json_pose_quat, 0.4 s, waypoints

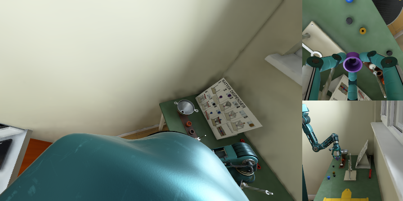R 263 -320 209, 1 0 -100, 42 91 1, 32, tips 0 -23 152, 21 12 152, -22 13 152. Base. Camera 90 34 875, 46 26 -85, 50 -87 0
{"arm": {"position": [0.263, -0.320, 0.209], "rotation": [0.002, 0.217, 0.976, 0.003], "gripper": 0.032, "thumb": [0.000, -0.023, 0.152], "index": [0.021, 0.012, 0.152], "middle": [-0.022, 0.013, 0.152]}, "base": [0.000, 0.000, 0.000]}

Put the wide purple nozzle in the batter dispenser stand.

{"arm": {"position": [0.290, -0.417, 0.225], "rotation": [0.004, 0.207, 0.978, 0.000], "gripper": 0.017, "thumb": [0.000, -0.007, 0.145], "index": [0.002, 0.001, 0.142], "middle": [-0.002, 0.001, 0.142]}}
